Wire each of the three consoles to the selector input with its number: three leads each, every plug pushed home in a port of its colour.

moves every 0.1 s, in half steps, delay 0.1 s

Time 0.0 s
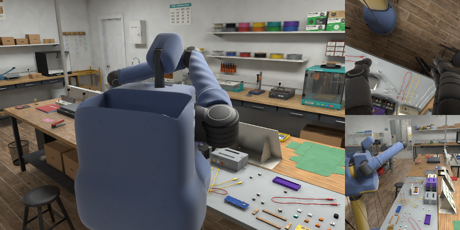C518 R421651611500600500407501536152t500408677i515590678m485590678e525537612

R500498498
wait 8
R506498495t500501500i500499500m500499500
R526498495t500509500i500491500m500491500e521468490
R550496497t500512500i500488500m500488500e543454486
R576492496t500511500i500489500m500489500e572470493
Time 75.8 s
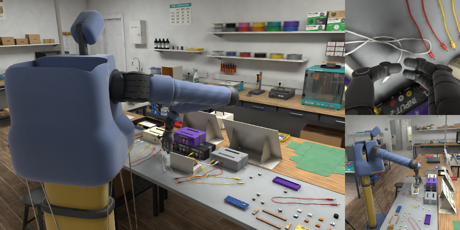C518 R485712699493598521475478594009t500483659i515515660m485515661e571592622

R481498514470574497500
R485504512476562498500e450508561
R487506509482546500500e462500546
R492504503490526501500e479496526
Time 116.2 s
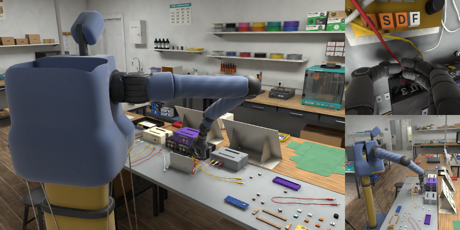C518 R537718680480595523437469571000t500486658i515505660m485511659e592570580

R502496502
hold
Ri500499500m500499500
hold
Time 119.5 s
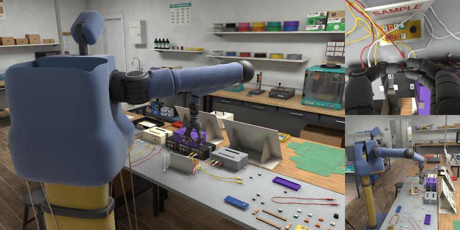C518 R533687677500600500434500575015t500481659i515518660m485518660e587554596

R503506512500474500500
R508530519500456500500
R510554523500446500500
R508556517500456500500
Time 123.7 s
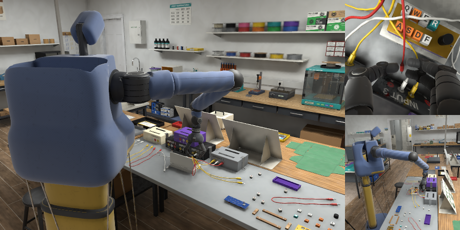C518 R534717677494598480404500528015t500481659i515518660m485518660e579569615

R497512494
hold
hold
Rt500505500i500495500m500498501
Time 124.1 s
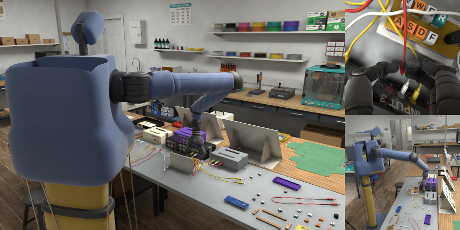C518 R535719676494598481404499528014t500481659i515518660m485517659e579570615

Rm500497501
Rt500505500i500495500m500497501
Rt500504500i500495500m500496501
R498498496t500503500i500495500m500496501
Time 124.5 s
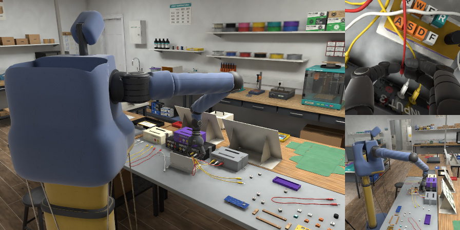C518 R534719676494598481404499528005t500486659i515513660m485514659e579570615

Rt500499500i500494500m500501501
Ri500494499m500501500
Ri500493499
Rt500501499i500497499
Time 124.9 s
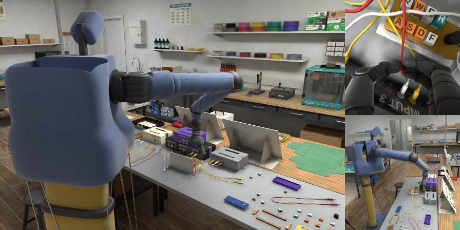C518 R534719676494598481404499528003t500485659i515508661m485514660e579570614

Rt500503499i500499499m500498500
Rt500504498i500499498m500497499
R498494498t500504498
R498488498
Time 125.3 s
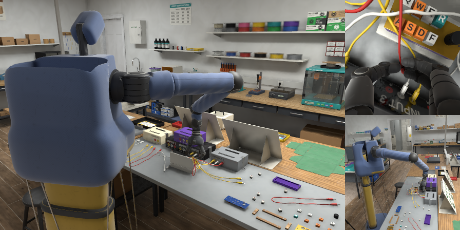C518 R534719676494598481404499528002t500485659i515506660m485514660e579570614

R498484498
R498480498
R498478498
R498478498
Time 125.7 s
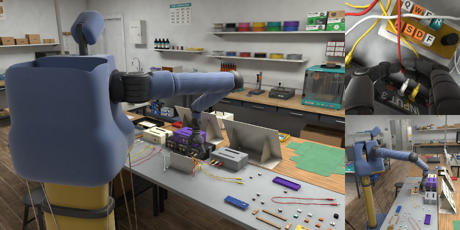C518 R534716676494598480404500528002t500485659i515507660m485514660e579568613

R498484498
hold
hold
hold
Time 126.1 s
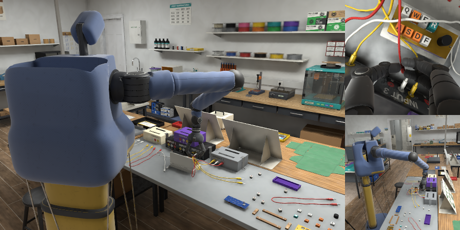C518 R534714676494598480404500528002t500485659i515507660m485514660e580568613

hold
hold
R498496496
hold
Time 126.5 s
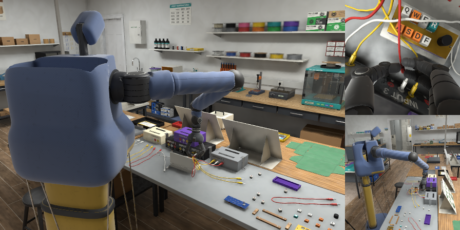C518 R534714676494598480404500528002t500485659i515507660m485514660e580568613

hold
hold
R498468504508500497500t500503498i500499499m500498499e507480491
R501440512516500494500t500500499i500504500m500500499e517464470
R504430520525500493500t500497499i500509500m500503500e529472445
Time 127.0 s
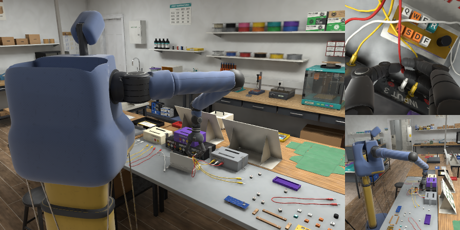C518 R535710677495599484404500528002t500485659i515507660m485514660e582563609

R504442522529500491500t500495500i500510500m500504500e528484441
R503466514519500494500i500508500m500504501
R499488506
hold
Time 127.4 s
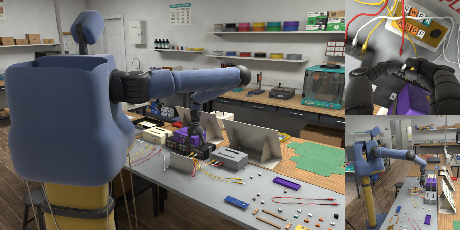C518 R536700681500600500404500528013t500481659i515517660m485517660e585561601

hold
R494494477494504505500
R489488453487508511500
R485490429478512518500
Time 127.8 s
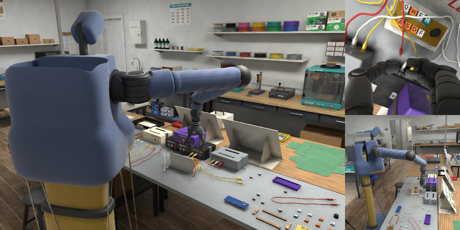C518 R535700678497600497405498530015t500481659i515518660m485518660e587561599

R481496415472514525500e511508473
R484504425476512523500
R487508447483508516500
R491504473491504507500
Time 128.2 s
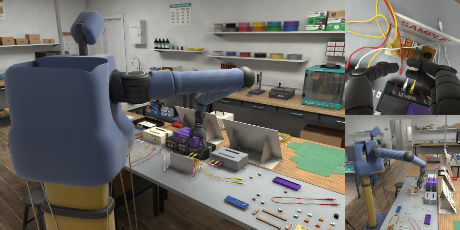C518 R532700662481597482409490539015t500481659i515518660m485518660e589563593

R495500490
hold
hold
R503504512
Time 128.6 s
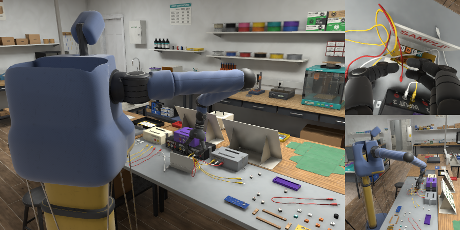C518 R531701660479596479409489540015t500481659i515518660m485518660e589563593

R509516531
R515530549498500500500
R518540557e474516565
R515540547498502500500
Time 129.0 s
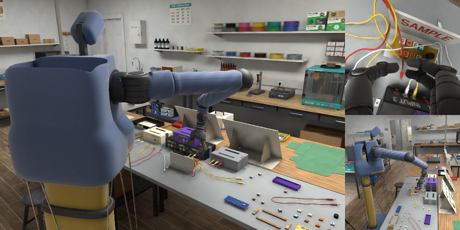C518 R534706668479595478409489540015t500481659i515518660m485518660e585566603

R507530529
R503514510502500500500
R500502500
hold
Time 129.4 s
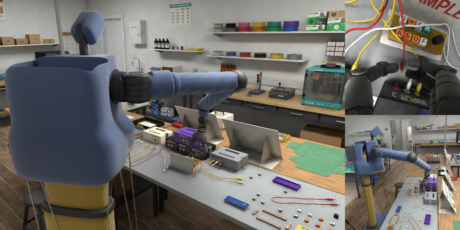C518 R536712674478595477409489541015t500481659i515518660m485518660e583568607

hold
hold
hold
hold
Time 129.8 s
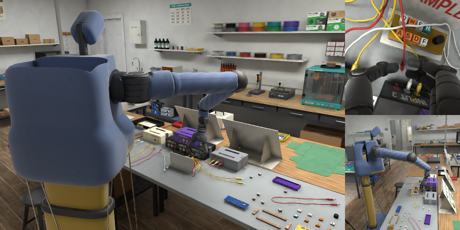C518 R536712674478595478409489541015t500481659i515518660m485518660e583568607

R498496498
hold
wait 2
R496514498
R492530499
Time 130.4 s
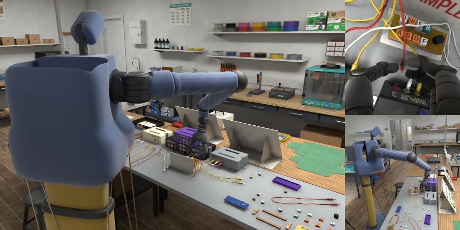C518 R536713674478595478409489541015t500481659i515518660m485518660e582569608

R492532497
R493524495
R495512494
hold
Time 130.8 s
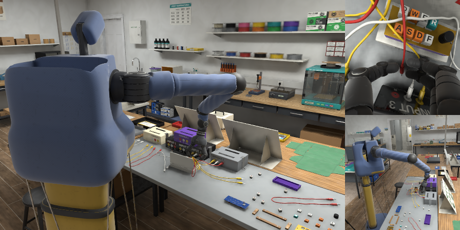C518 R535719674478595478409489541015t500481659i515518660m485518660e582572609

hold
Rt500506500i500496500m500496500
Ri500495500m500495500
Rt500506500
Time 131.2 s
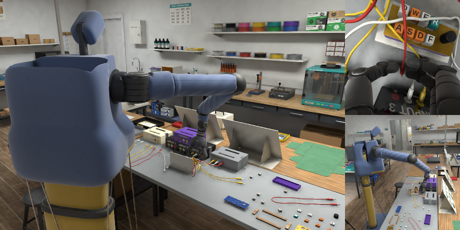C518 R535719674478595478409489541011t500483659i515516660m485516660e582572609

Rt500504500i500495500m500495500
Rt500499500i500495500m500499500
Ri500495500
Ri500494499m500500499
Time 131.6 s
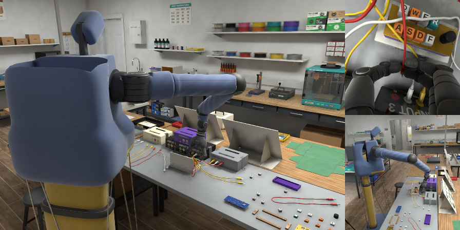C518 R535719674478595478409489541005t500485660i515512661m485514661e582572609

Ri500494499
Ri500494499
Ri500494500
Rt500502498i500499499m500498499
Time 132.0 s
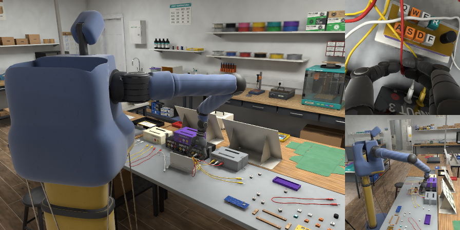C518 R535720674478595478409489541005t500484660i515507661m485515660e582572609

Rt500505498i500498498m500497499
Rm500496499
R498492498t500505498
R498488498
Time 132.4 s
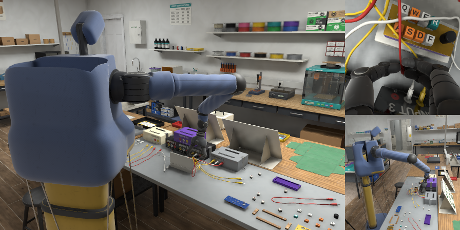C518 R535719674478595478409489541003t500485659i515507661m485515661e582572609

R498484498
R498480498i500497498
R498476498
R496478498
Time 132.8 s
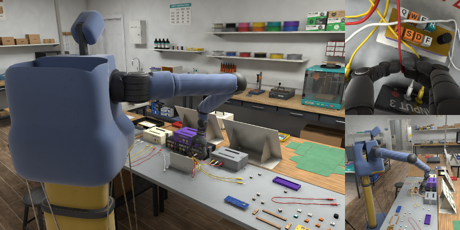C518 R535716674478595478409489541002t500486659i515507660m485514661e582570607

R496486498
hold
hold
hold
R498496498
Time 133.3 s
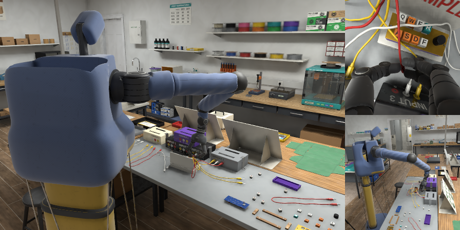C518 R535714674478595478409489541002t500486659i515507660m485514661e583570607

hold
hold
R498496496
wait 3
R498480502504498496500t500503498i500498498e500488502
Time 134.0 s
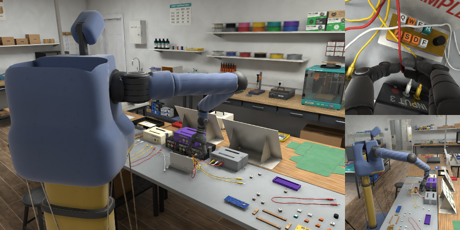C518 R535714673478595478409489541002t500486659i515507660m485514661e583569607

R500462504507498491500t500500499i500503499m500500499e505476491
R501442510518494482500t500496500i500509500m500503500e513468471
R501438514529492473500t500495500i500510500e520466460
R500450516528492475500i500508500m500503500
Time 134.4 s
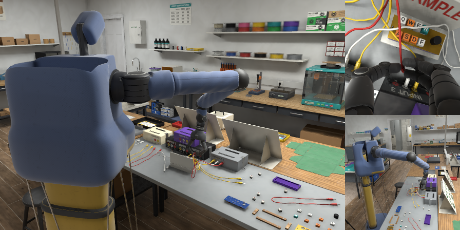C518 R536705676489599488407494537007t500484658i515512660m485515660e586562601

R501470512520492482500
R501488508511496491500
hold
hold
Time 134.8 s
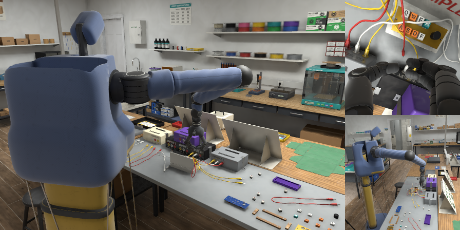C518 R537700678500600500406500533014t500481658i515518660m485517660e587561599

hold
R496496496
hold
hold
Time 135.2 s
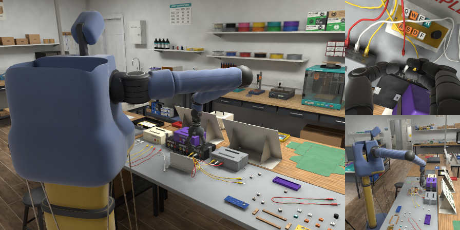C518 R537700678500600500406500533014t500481658i515518660m485517660e587561598

R496498498
hold
hold
hold
R496492484497504508500
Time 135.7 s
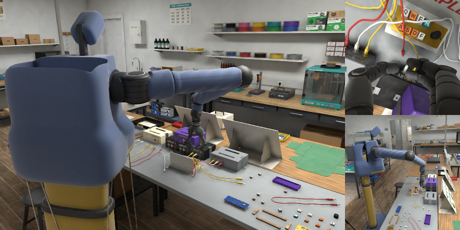C518 R537701678500600500406500533014t500481658i515518660m485517660e587561598

R497490468492512519500
R499492454487518533500
R497494446485522546500
R496498442487522552500
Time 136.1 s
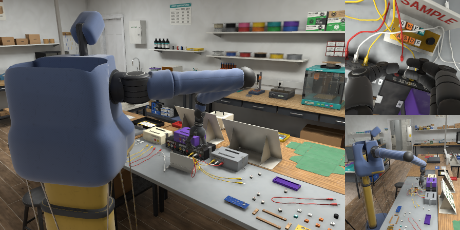C518 R536699671481598494411486543014t500481658i515518660m485517660e591563586

R496502444489520551500e517522428
R493504452492516541500
R490506465497510526500
R492504481499504514500
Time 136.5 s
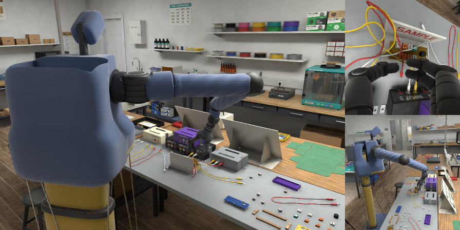C518 R534700660450586492426463556014t500481658i515518660m485517660e594567573

hold
hold
hold
hold
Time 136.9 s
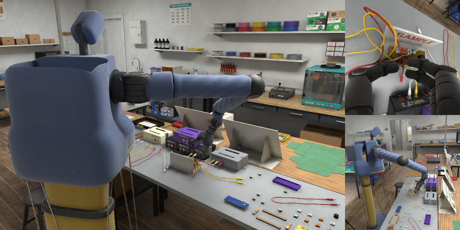C518 R533701659446584492428460556014t500481658i515518660m485517660e594568572

R500498498
hold
hold
hold
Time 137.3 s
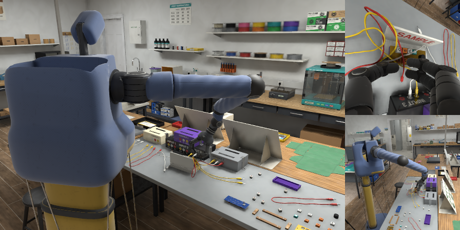C518 R534701658446584492428459557014t500481658i515518660m485517660e594568572

R497502514497490486500
R497510532495480472500
R493518549496470460500e469510614
R491526551497464450500e459518627
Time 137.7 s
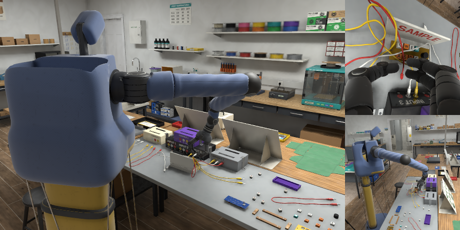C518 R534704665463592484415474547014t500481658i515518660m485517660e591568587

R492530545499466452500
R494530537502470462500
R496522519504480476500
hold
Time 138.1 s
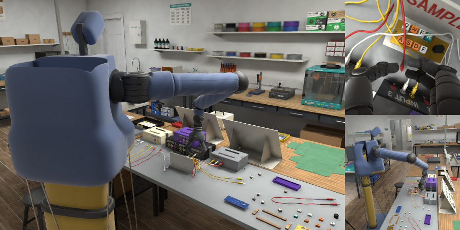C518 R534711672493598480404499528014t500481658i515518660m485517660e583569607

R498498498
hold
hold
hold
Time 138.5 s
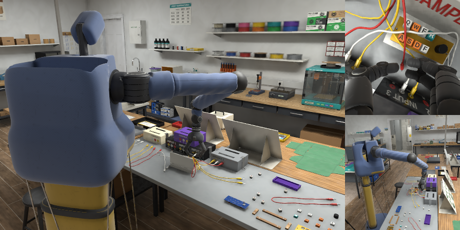C518 R534711672494598481404500527014t500481658i515518660m485517660e582569608

hold
R496496500
hold
hold
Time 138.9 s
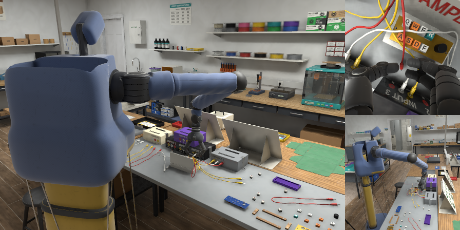C518 R534711673494598481404500527014t500481658i515518660m485517660e582569608

R498514500
R498532500
R498534496
R497524494
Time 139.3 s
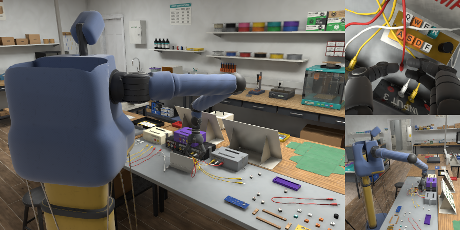C518 R534717673494598480404500527014t500481658i515518660m485517660e581572610

R497510494
R498500496
hold
Rt500505500i500496500m500496500
